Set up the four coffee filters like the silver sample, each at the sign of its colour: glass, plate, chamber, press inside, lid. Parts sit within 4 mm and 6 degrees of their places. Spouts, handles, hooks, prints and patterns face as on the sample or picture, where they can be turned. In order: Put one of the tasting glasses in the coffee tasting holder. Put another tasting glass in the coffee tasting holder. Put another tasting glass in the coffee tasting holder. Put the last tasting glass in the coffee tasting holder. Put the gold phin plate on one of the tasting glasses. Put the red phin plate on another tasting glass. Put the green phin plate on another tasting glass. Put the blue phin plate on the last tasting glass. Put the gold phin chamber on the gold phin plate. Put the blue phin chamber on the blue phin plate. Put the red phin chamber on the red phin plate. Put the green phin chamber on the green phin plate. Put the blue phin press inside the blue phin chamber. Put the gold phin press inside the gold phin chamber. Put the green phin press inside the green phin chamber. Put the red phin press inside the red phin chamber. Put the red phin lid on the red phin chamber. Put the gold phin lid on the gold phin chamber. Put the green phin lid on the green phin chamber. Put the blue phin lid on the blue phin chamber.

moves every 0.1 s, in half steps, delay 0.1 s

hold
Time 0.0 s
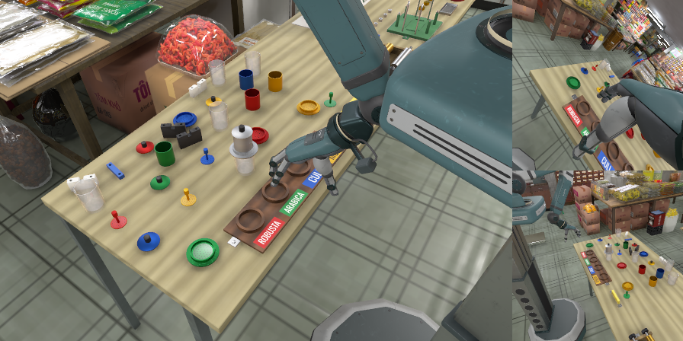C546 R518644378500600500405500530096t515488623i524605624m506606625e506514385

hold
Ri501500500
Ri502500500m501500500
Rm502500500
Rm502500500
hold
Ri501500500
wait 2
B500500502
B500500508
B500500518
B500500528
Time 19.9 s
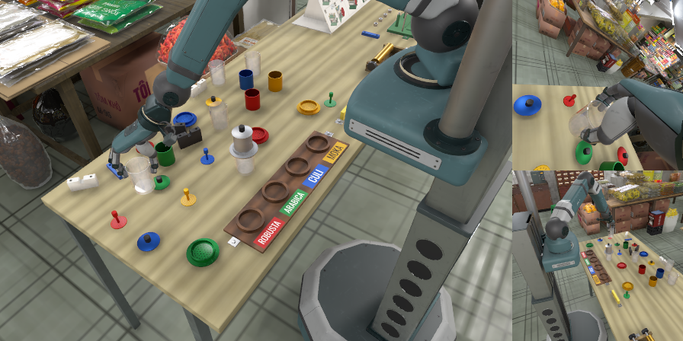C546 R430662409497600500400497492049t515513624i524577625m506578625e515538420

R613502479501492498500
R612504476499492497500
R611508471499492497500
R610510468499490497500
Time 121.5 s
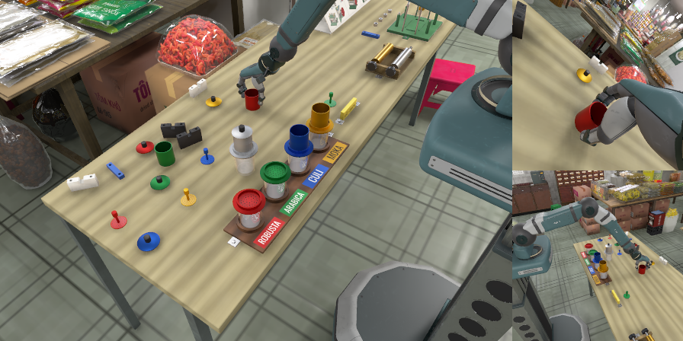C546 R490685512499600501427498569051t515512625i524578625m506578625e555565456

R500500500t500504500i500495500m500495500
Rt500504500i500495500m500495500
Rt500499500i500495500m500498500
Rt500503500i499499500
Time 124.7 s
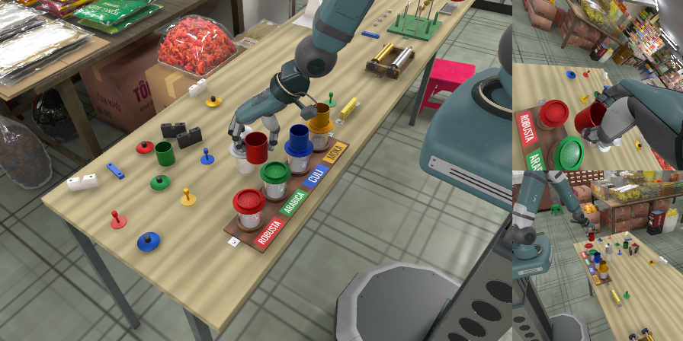C546 R493645402499600501400498505043t515515625i524573625m506573625e566516401

R476570436497486501500
R485564461499492502500
R493548481
R500524493
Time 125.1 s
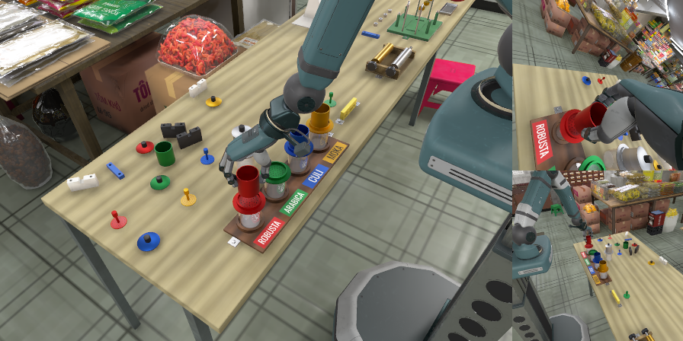C546 R489658393498600500400498498043t515515625i524573625m506573625e555525398

hold
hold
R500500500
R500502500
R499506502
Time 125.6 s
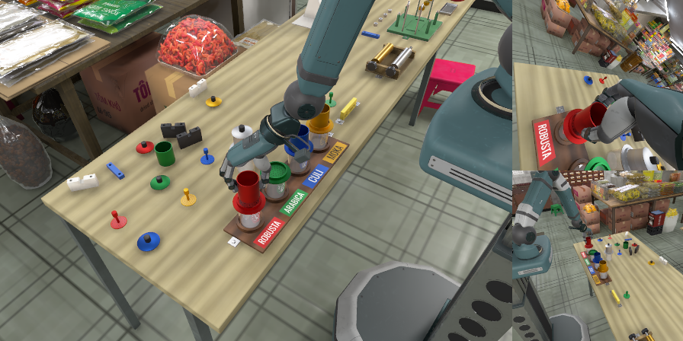C546 R489659393498600500400498498043t515515625i524573625m506573625e555526398

R497512501
R497518501
R499520502
R500518500
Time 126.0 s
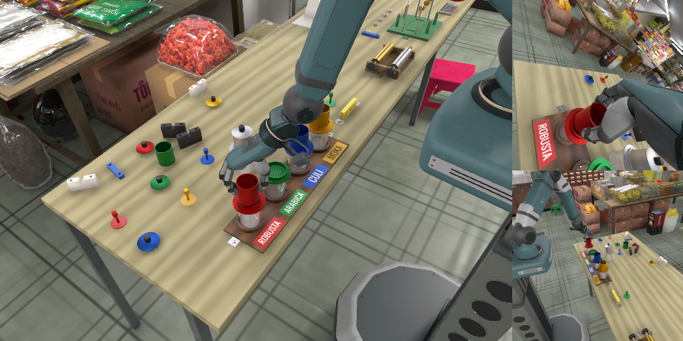C546 R489662393498600500400498498043t515515625i524573625m506573625e552528398

R502514501
hold
hold
R500500500t500512498i500495499
hold
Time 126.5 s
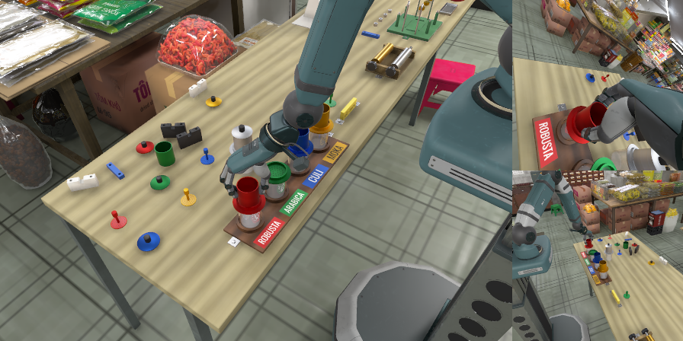C546 R489664393498600500400498498043t515515625i524573625m506573625e551530398

hold
hold
Rt500511499i499496500m500495499
R500502500t500505500i500498500m500498500
Rt500499500i500501500m500501500
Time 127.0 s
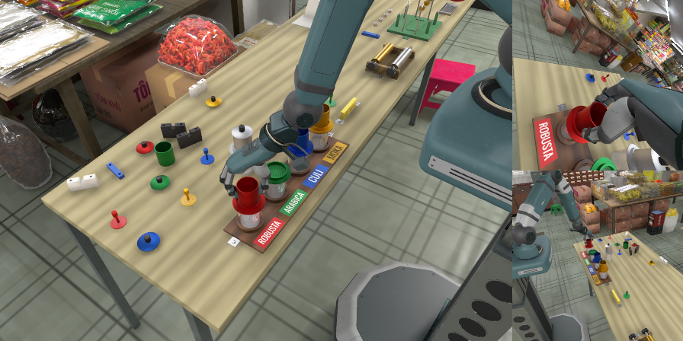C546 R489664393498600500400498498044t515515624i524573626m506574626e551530398

R500500500t500497500i500503500m500503500
R500498500t500496500i500505500m500505500
R500492500t500488500i500514500m500515500
R500480500t500490500m500513500
R500468500t500494500
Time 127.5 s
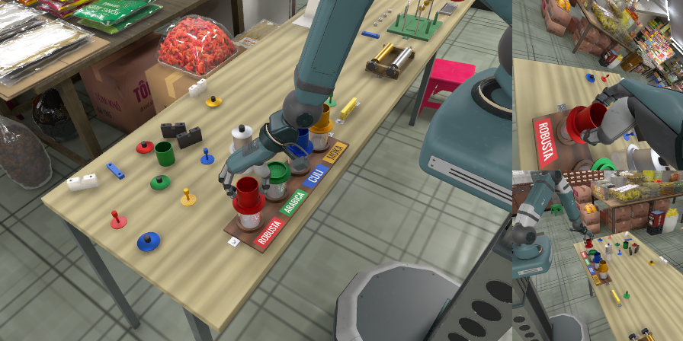C546 R489663393498600500400498498061t515507625i524583626m506584626e552528398

R497454505t501500500
R488446514501502498500
R465450534501508498500i499501500
R441464557500512500500
